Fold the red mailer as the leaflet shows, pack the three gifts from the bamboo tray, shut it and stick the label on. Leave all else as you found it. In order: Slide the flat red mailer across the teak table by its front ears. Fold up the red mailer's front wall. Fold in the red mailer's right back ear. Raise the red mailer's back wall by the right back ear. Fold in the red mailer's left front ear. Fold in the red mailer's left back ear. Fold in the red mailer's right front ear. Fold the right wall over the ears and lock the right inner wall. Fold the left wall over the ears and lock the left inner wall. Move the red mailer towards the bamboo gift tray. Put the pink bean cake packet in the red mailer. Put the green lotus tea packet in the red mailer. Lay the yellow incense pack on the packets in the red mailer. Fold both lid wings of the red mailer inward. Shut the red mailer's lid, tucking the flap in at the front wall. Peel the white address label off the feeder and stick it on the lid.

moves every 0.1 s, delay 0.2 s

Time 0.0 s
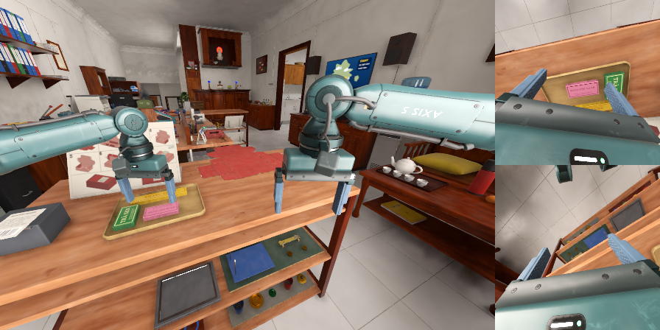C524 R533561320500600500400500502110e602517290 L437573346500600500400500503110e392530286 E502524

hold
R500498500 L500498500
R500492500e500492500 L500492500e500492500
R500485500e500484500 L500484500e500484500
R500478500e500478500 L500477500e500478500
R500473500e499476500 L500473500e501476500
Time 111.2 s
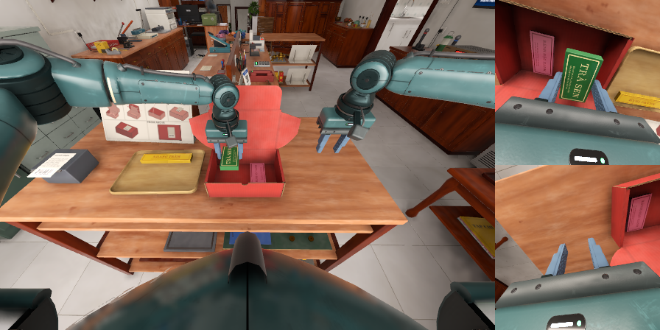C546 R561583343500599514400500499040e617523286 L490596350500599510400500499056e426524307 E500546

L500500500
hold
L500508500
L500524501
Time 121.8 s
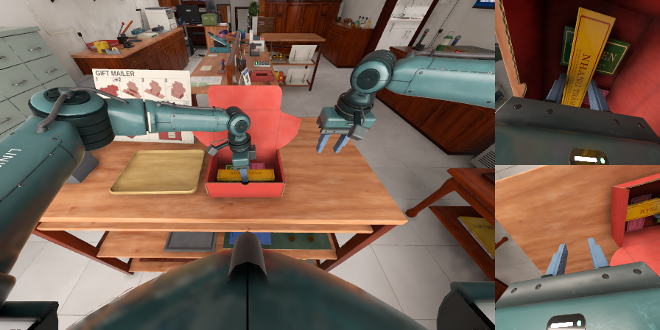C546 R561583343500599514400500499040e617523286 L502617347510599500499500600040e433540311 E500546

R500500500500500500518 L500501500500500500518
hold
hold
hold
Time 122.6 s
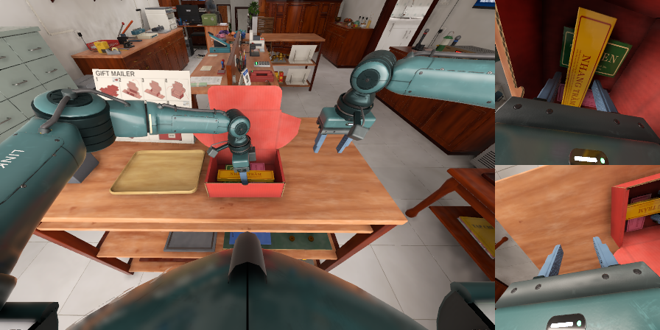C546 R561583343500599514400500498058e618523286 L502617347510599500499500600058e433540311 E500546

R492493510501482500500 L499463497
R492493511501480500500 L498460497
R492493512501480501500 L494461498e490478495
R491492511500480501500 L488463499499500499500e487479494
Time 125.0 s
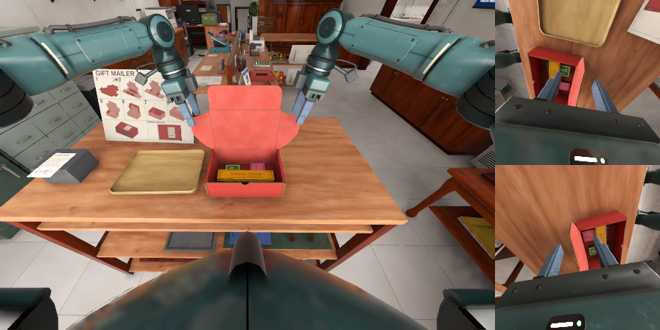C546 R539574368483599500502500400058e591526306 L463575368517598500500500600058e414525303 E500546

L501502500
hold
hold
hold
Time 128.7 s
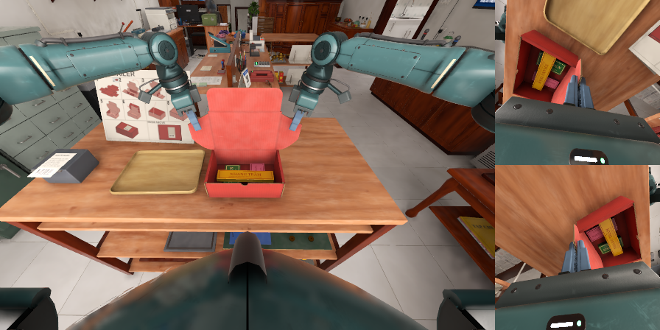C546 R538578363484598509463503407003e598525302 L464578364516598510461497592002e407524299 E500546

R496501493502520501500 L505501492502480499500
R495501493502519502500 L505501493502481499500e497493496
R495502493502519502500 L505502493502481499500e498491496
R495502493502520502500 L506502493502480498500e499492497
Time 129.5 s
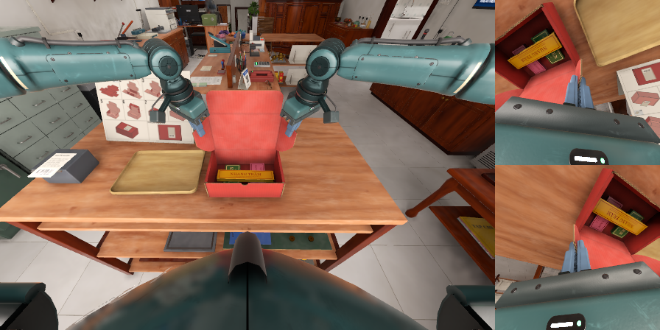C546 R534579357490596525419506442003e601521299 L468579357510596525417494556003e404518295 E500546

R494503494503519503500 L507502494503480497500
R494503494504519503500 L507503494504481497500
R494504495504519504500 L506503494505481497500
R493504494505519504500e495494501 L506504494505481496500
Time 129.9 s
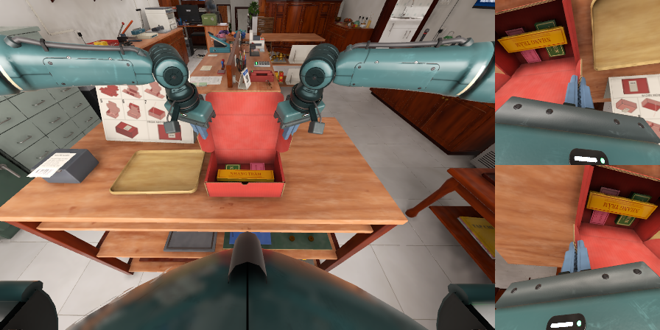C546 R531579354494594533405505470003e600520299 L471579354505594534404495528003e405516295 E500546

R493504494505519504500 L506504495505481496500
R494506493507517504500 L506505494508483496500e505494501
R496508491511514504500 L505508491512486496500e503495500
R498511489515509503500 L503511489515491497500
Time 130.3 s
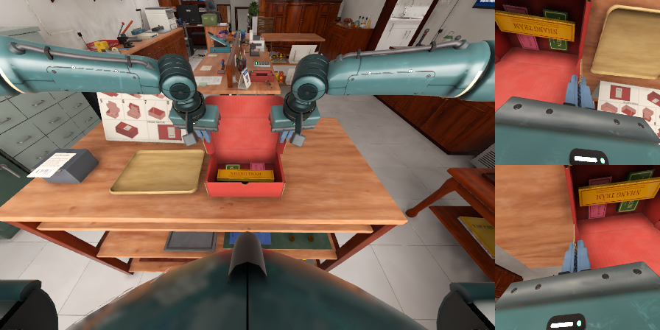C546 R529581352499590543400501496003e598518300 L474581352500590543400499502003e407514295 E500546

R499514488517505502500 L501513488517495498500
R500516488518502501500 L499515488518498500500
R502517488518500499500 L499516489518500501500
R502517490518499498500 L498516490518501501500
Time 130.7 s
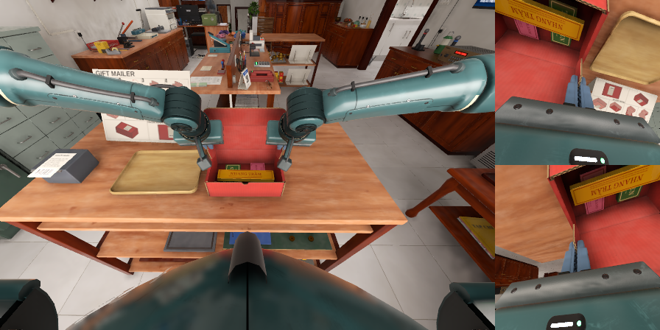C546 R528585348500578562400497504003e599520300 L475585348499578562400503494003e407516296 E500546

R502517491518499498500 L498516492518501501500
R502518492518499498500e489521511 L498517493519501502500e511522513
R503519493519499498500e486524512 L498518494519501502500e510533513
R502515495515499499500 L499514495515500501500e505533510
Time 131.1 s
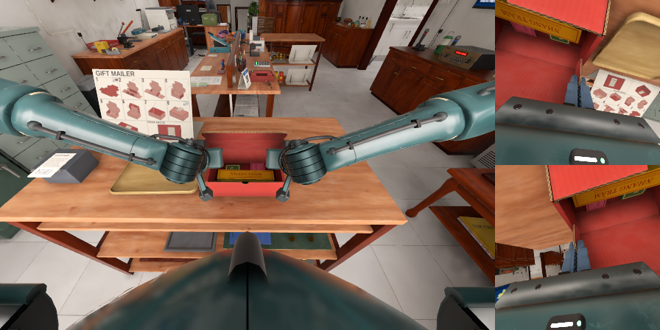C546 R528593343499555583400498500003e596528304 L474593343500555583400502498003e409524300 E500546

R501508497 L499507497e501521504
R501502499501501500500
hold
hold
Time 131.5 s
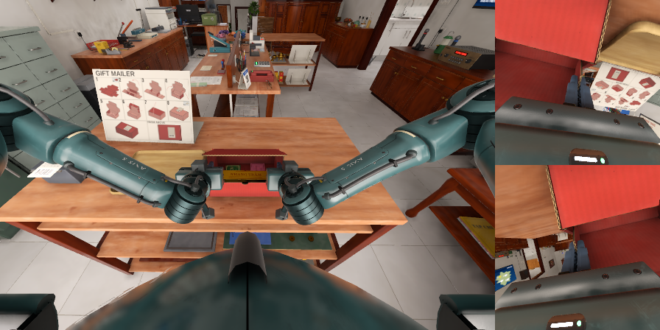C546 R528596342498543590400498499003e592533306 L474596342500544590400502499003e410533303 E500546

R501503498495500500528 L499502499495500500540
R501505496489500500500 L499504497489500500540
R502500494484500500500 L499499493484500501540
R502493492482500499500e512479490 L498493491481500501540e490477490
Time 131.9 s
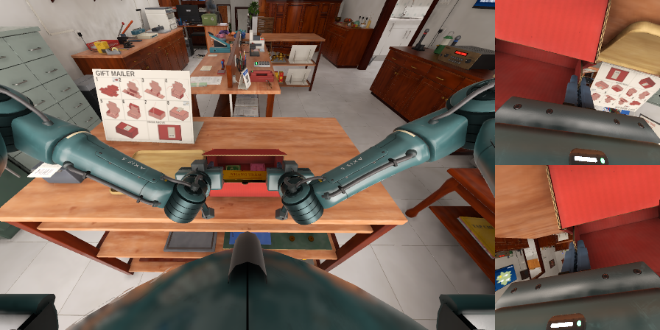C546 R528597341498548588400499499011e594532306 L474597341500548588400501499012e409532302 E500546

R503490489481500500500e512476489 L497490488480501501540e487474486
R503490488481500500500 L495489487479501500540e486476484
R506490487481500500500 L494489485479501500540e487480484
R508490487481499501500 L494488484480501500540e488482485
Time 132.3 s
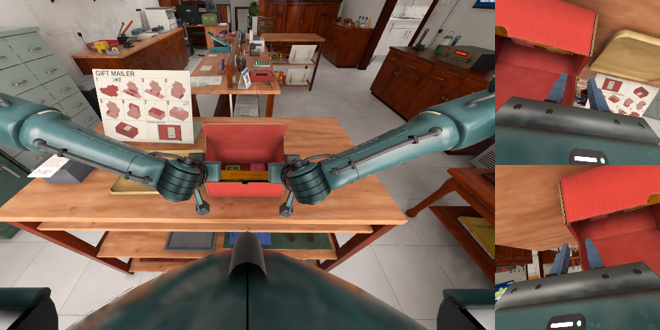C546 R530595337499568573400500499031e599524301 L473594337500569572400500500048e404523296 E500546

R517492490482499504500 L494484483482504502540
R525495494484498507500 L495479483483507504539
R534497498486497511500 L497475483484511505500
R538499503487496513500 L498473484485513505500
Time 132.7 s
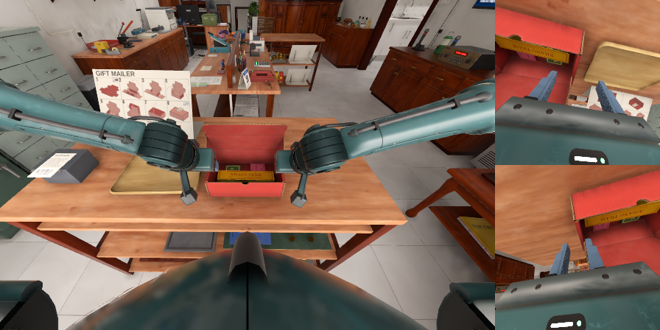C546 R535591333496585553400497498031e611520292 L470588331501586551400498504084e399515290 E500546

R535501510488496515500 L500472486487514506500
R527503518489495515500 L503472490488515506500
R516506527491495516500 L507474495490517505500
R508508535493496516500 L511475499492518505500
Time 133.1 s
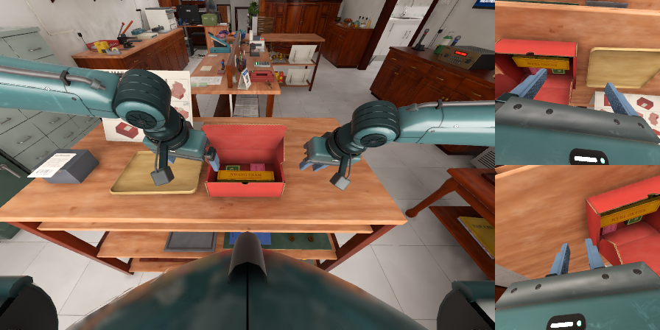C546 R549591335477591536403477495031e626528276 L470577325501594533403493523110e398510286 E500546

R502509540494496517500 L513475502494518505500
R499509542494496517500 L515475504496519504500e516488505
R498509542494496517500 L516475505496519504500
R497509542494496517500 L516476505496519504500
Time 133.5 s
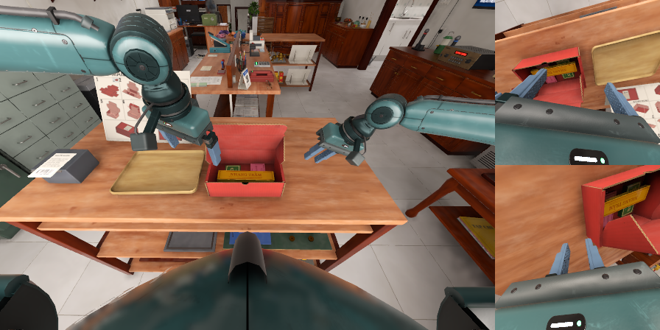C546 R552594350454586523411454493031e624534281 L474566324501598522413491548110e403506288 E500546

R497509542494496517500e474523531 L516477506496519503500
R497509541494497516500 L516478506496518503500
R490509537495497515500 L517480506496518503500
R481512531495496514500 L519483507497518503500
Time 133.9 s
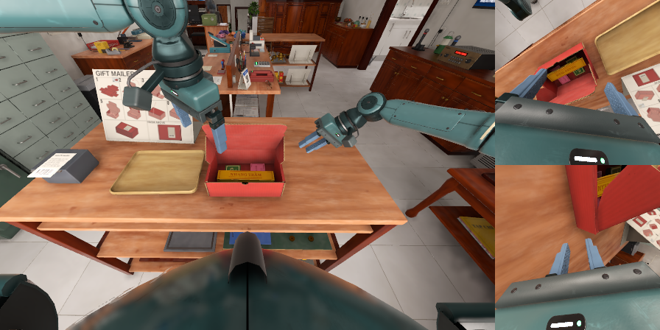C546 R550598367433573511426433494031e613544294 L481556327502599516430490570110e410503291 E500546

R470514519496496512500e457533523 L523487508497518503500
R462515508496497508500e464529515 L527490509497518502500
R460517499497497505500e473520510 L532495510496519502500
R458515496498497504500e477515507 L536500512496519502500
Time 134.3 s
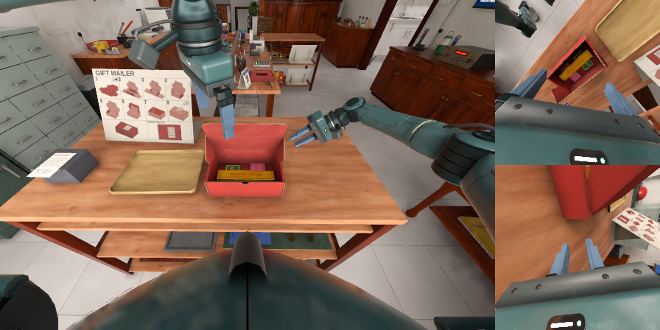C546 R541603377420559502440420496031e596557304 L490549329501599510451492587110e421502296 E500546

R457515495498497504500e477516505 L539504514497519501500
R458514494498497504500 L541505514497519501500
R470511495 L541506514497519501500
R487504498499499501500 L542507514497519501500e550510506
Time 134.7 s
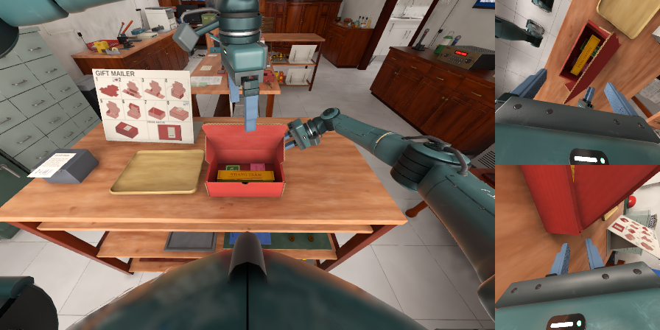C546 R523609375416554496446416496031e585563307 L505549335501600504477496597110e438505302 E500546

R498501500 L530505510498514500500e536506502
L514503504
hold
hold
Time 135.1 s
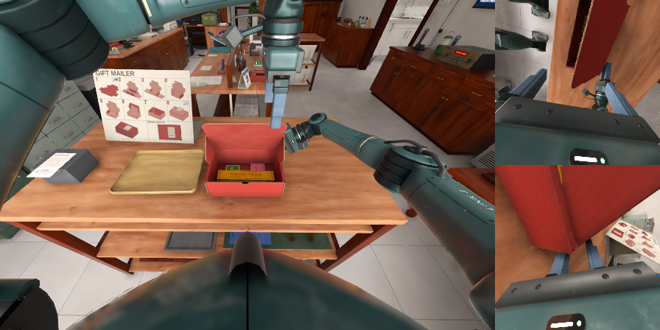C546 R517611374415553494447415497031e582564307 L519551339500600499499501600110e453508304 E500546

R500500497 L500518500495500500500
R500500494 L500536499490500500500
R501501493500501500500 L500547498487500500500
R501500493 L500545496489500500500e503527510
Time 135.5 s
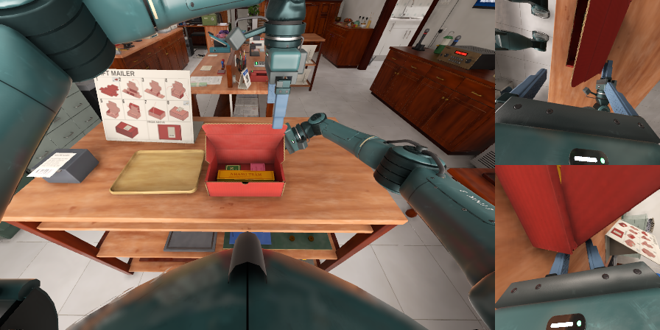C546 R517611373415553494447415496031e584564306 L519558339500600493500507600110e454512306 E500546

L500541490e496519507
L499537484500500500500e488512505
L499535479505500500500e483507503
L499534478508500500500e484504502
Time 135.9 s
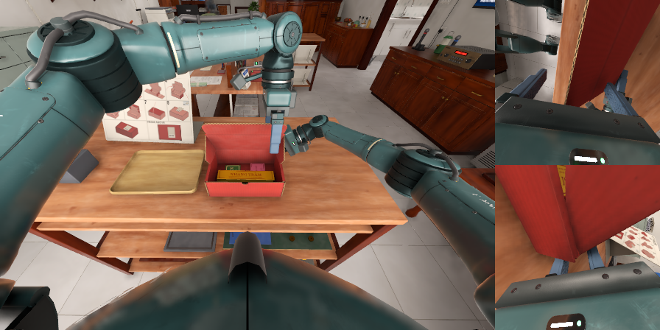C546 R518611371415553495447415497031e588565305 L520574336500599483500517599110e452521309 E500546

L500534479510500500500e487503501
L500536483512500500500e492503501
L500536487512500500500e497504501
R500500500 L500534492511500500500e501504501
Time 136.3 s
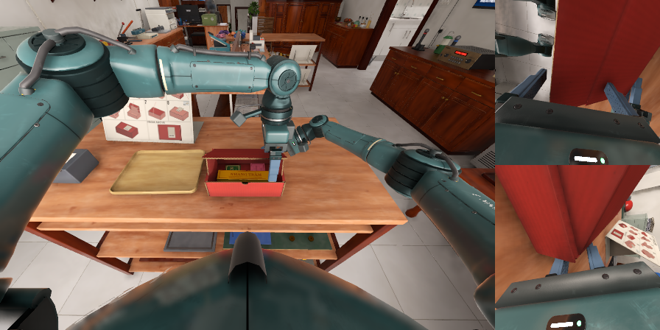C546 R518611371415553494447415497031e588565305 L519588328500600496500504600110e447522310 E500546

L500529496509500500500
L500521500506500500500
L500511506503500500500
L500505511502500500500
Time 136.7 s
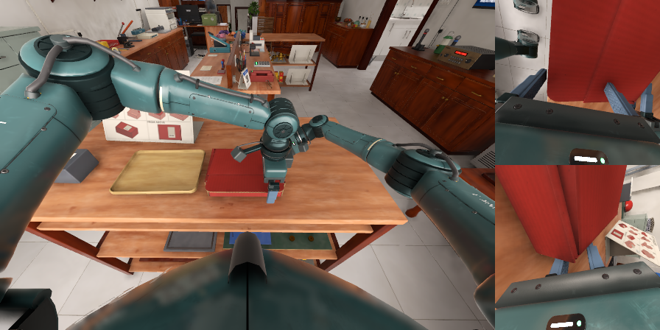C546 R518611371415553494447415497031e588565305 L519601325500599512500488599110e447524310 E500546

L500504511506500500500
L500506509512500500500
L499508509517500500500
L499507510519500500500e511489497
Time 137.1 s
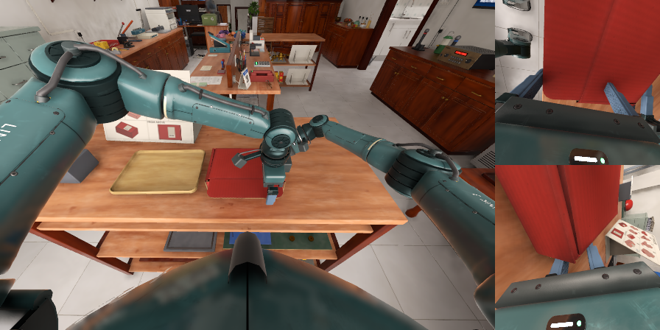C546 R518611372415553495447415497031e588564305 L520604327500598521500479598110e448524310 E500546

L499500510518499500500
L500491512516499500500
L499484516
L499479522503500500500
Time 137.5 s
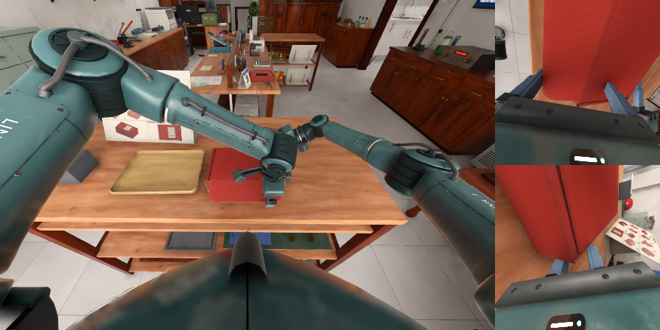C546 R518611373415553496447415497031e588565305 L520606328500591540500460591110e452520309 E500546

L498479529499499500500
L498482534498499500500
L499488532496500500500
L499493534496499500500
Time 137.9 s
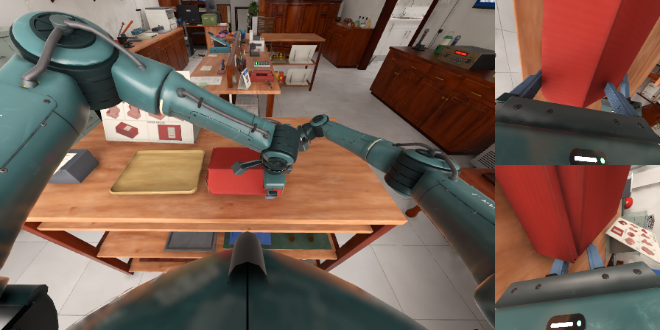C546 R518611373415553497447415497031e588565305 L520599335500591542500458591110e450518309 E500546

L499496533497499500500
L499495526
L499491505499500500500e499494498
L499487481498500500500
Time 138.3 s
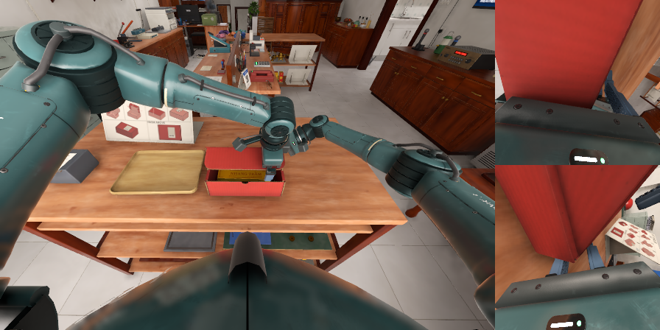C546 R518611372415553496447415497031e588565305 L520595348500593537500463593110e450521309 E500546

L500481470498500500500
L500478471498500500500
L500480473
L500486476
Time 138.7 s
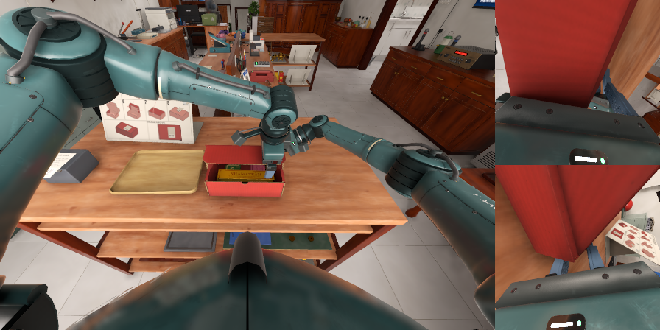C546 R518611371415553495447415497031e588565305 L519589340500594535500465594110e447515307 E500546

L500494485
L500498495
hold
hold
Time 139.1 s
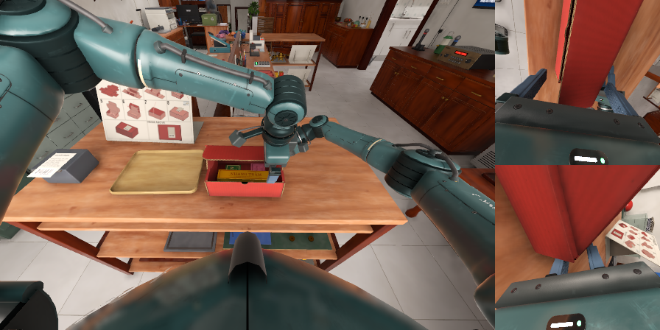C546 R518611371415553494447415497031e588565305 L519585332500594534500466594110e447512306 E500546

R501500500500501500500 L500502495492501500500
R502500500500502500500 L500505490485501500500e498510504
R502500500500502500500 L500510491482501500500e499514505
L500513494483501500500
